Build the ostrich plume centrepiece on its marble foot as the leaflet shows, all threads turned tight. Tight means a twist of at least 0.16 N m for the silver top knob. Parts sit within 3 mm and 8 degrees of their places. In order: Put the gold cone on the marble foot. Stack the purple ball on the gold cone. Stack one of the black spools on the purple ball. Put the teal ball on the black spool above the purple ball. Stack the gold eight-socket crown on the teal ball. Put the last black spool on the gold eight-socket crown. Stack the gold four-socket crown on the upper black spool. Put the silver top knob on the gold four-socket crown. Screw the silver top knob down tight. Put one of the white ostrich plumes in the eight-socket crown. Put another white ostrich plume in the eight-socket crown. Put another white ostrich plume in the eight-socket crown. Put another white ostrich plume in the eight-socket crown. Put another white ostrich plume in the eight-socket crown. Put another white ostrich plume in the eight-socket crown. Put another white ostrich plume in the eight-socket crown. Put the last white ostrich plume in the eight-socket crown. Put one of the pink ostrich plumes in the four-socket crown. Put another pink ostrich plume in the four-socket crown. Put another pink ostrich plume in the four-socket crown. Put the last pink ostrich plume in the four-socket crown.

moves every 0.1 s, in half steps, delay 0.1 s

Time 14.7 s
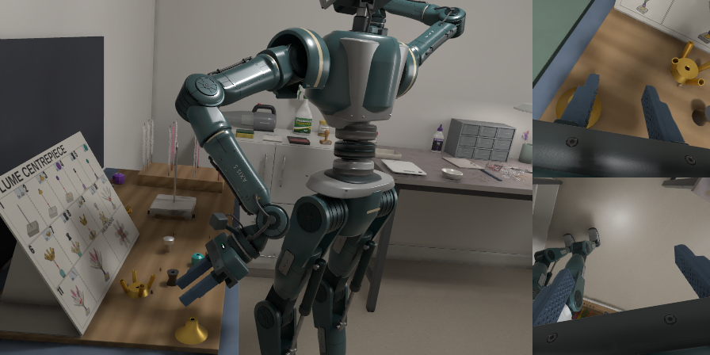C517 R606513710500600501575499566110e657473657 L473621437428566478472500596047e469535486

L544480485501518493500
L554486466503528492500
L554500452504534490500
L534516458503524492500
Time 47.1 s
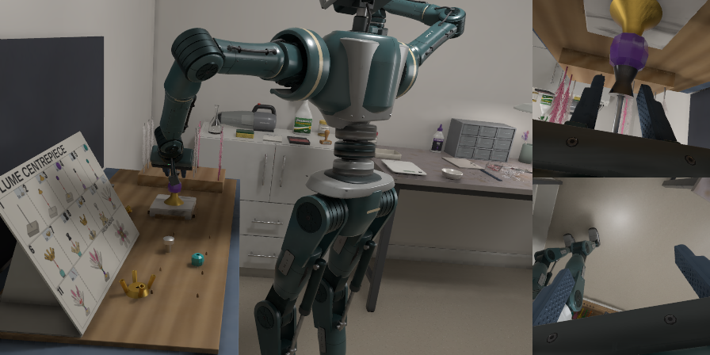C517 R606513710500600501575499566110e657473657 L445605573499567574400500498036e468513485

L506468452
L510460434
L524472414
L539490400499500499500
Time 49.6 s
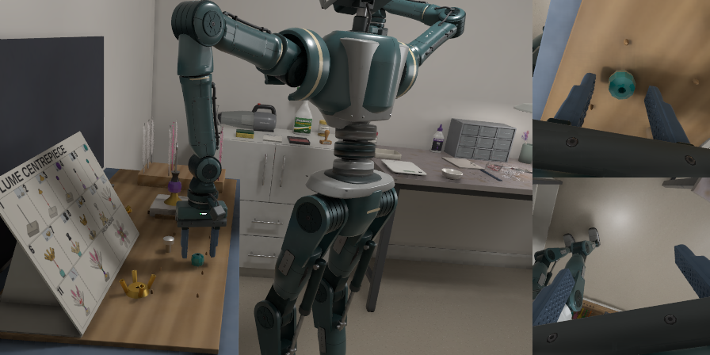C517 R606513710500600501575499566110e657473657 L474630492500600501404500472054e465500489

hold
hold
L500498500500500500460
L500500500500500500460
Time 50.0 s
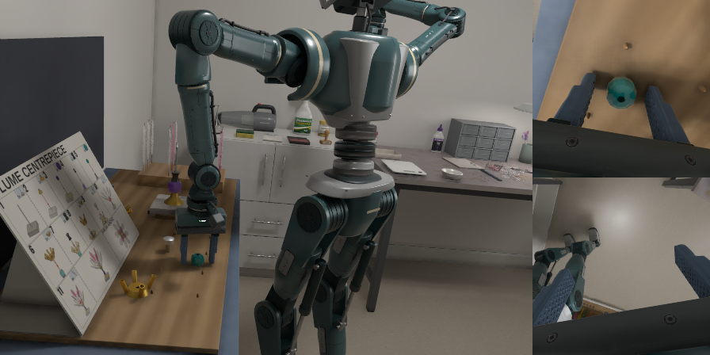C517 R606513710500600501575499566110e657473657 L474633492500600500404500471054e465503489

L500500500500500500460
L500500500500500500460
L500500500500500500465
hold
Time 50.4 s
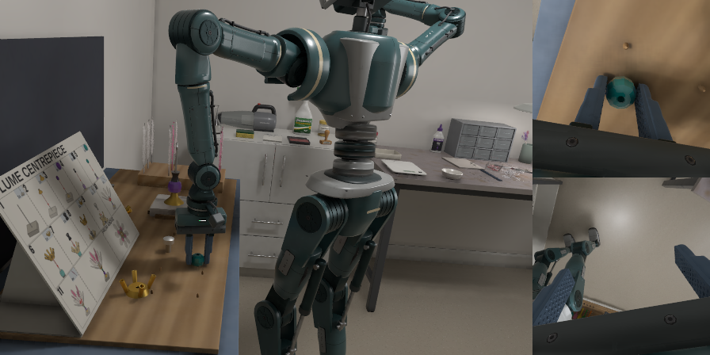C517 R606513710500600501575499566110e657473657 L474633492500600500404500471030e465503489

hold
hold
L501486499
L499468501504502499500
L491440520518508493500
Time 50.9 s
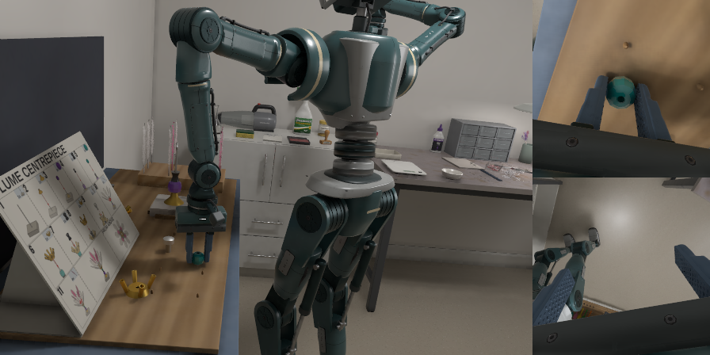C517 R606513710500600501575499566110e657473657 L474631492500600501404500472030e465502489

L487414541535516487500
L486400556541524485500e592428465
L483400565540528483500e568444483
L476404572537530483500e540460497
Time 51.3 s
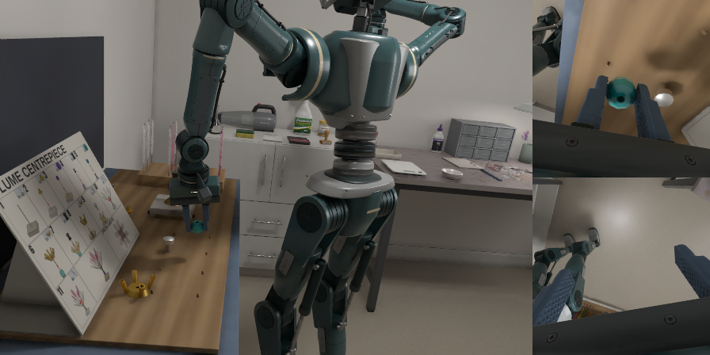C517 R606513710500600501575499566110e657473657 L471612501511597524402514487030e480487483

L474406576534532483500e525472503
L476410578528536483500e511480506
L477412582523538486500e500486508
L476418583518540490500e489492511
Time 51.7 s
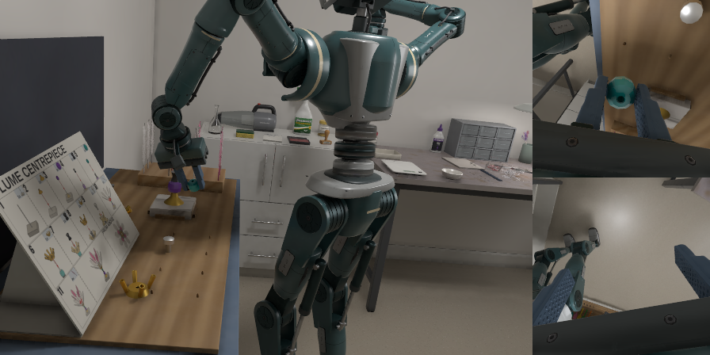C517 R606513710500600501575499566110e657473657 L466592517530587539405526516030e486479484

L474424588514544494500
L474432590507546499500
L473442592501544504500
L467452595496544513500
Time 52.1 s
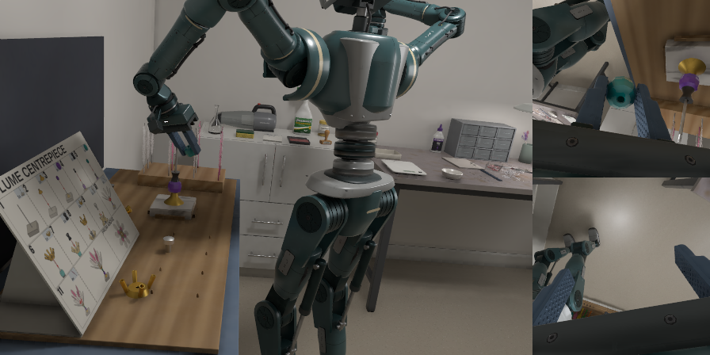C517 R606513710500600501575499566110e657473657 L459575538545584530418526551030e480478488

L464464597491542523500
L460484602484534535500
L457500599480526545500e433552529
L460516585483514548500e438562525
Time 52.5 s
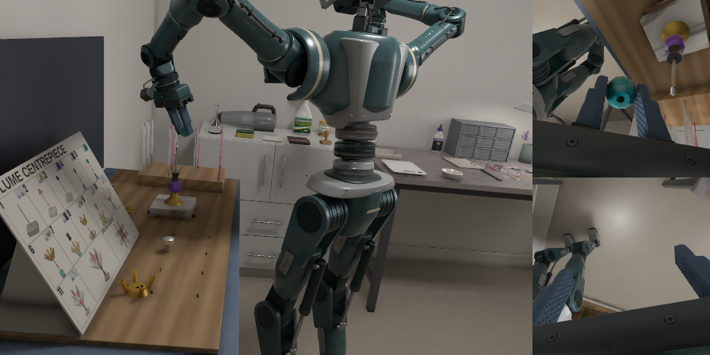C517 R606513710500600501575499566110e657473657 L452570557533594511429517568030e471482493

L464528566486504548500e443576522
L473530549491500540500e453582518
L483528531497498525500e472556514
L491522514500498511500
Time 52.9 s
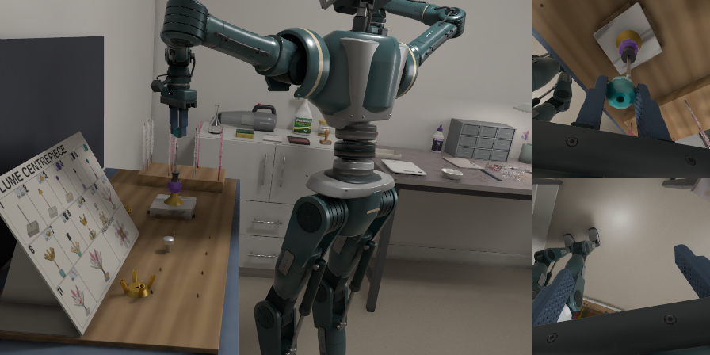C517 R606513710500600501575499566110e657473656 L446575570503600501428501570030e458498498

hold
hold
L500500500
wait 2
L500504500
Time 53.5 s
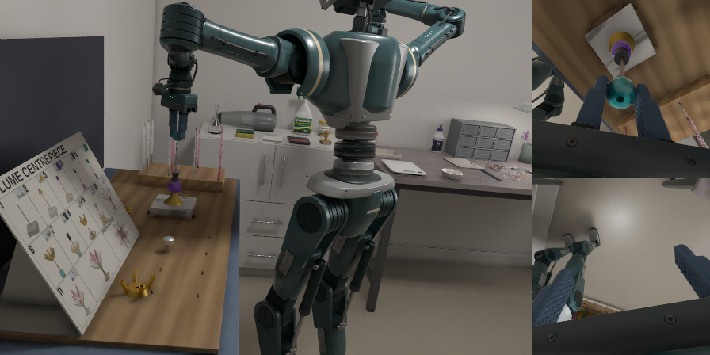C517 R606513710500600501575499566110e657473657 L445578571500600501428499569030e456501499

L499506499
L499512499
L500522500
L501542501
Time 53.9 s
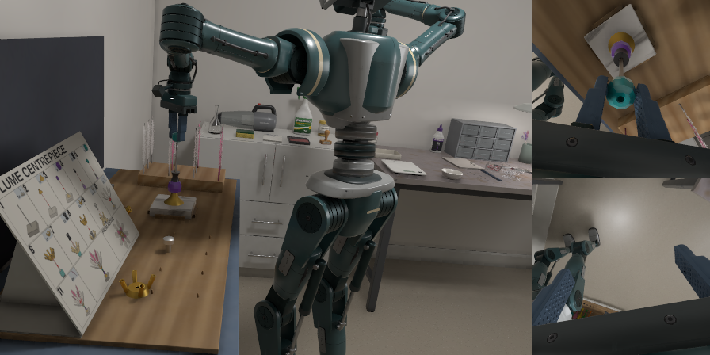C517 R606513710500600501575499566110e657473657 L445580571500600501428499569030e456503499

L500558500
L500566500
L501566501
L501558501
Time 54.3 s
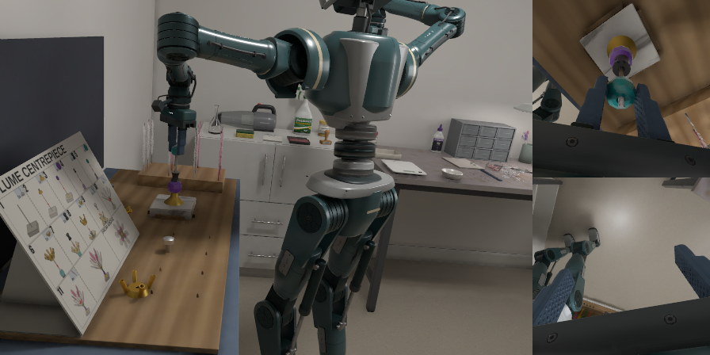C517 R606513710500600501575499566110e657473656 L445592571500600501428499569030e452505503

L500548500
L500532500
L500516500
hold
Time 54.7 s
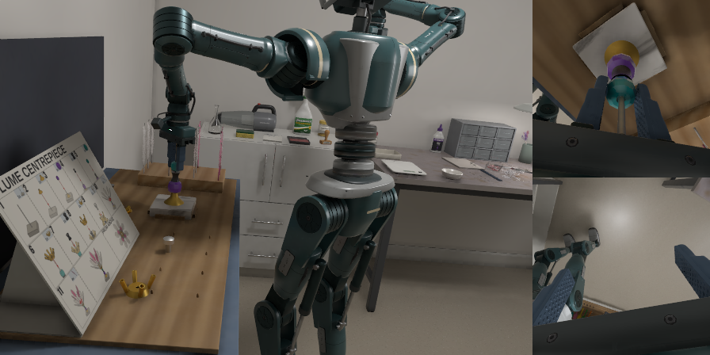C517 R606513710500600501575499566110e657473656 L445601570501600501428500569030e450504508

hold
hold
L500500500500500500515
hold
hold
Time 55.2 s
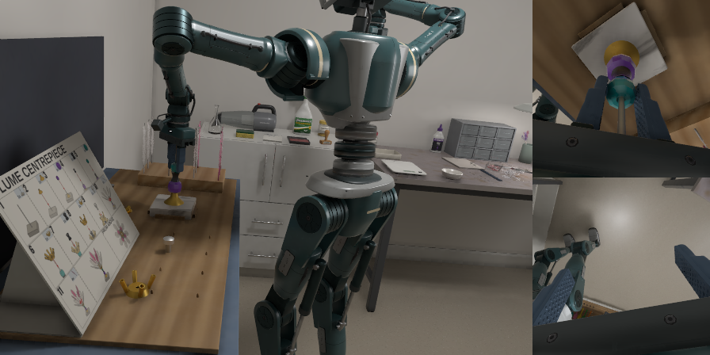C517 R606513710500600501575499566110e657473657 L445602570501600501428500569034e450504508

hold
hold
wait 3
L501486499
L499472496500502500540
